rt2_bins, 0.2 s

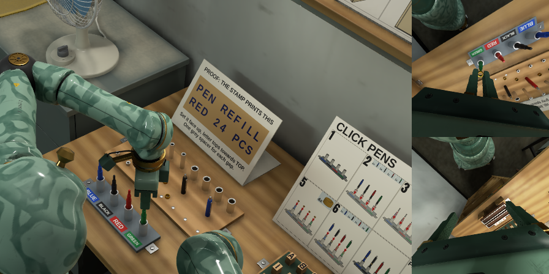R 349 6 244, 0 0 -100, 0 100 0, 110. L 325 403 127, 0 0 -100, 18 98 0, 12. Base. Camera 166 -478 1159, 22 70 -68, 97 -21 10

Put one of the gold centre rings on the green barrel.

0 128 128 128 128 128 128 0 128 129 120 128 128 128 237 128 128 128
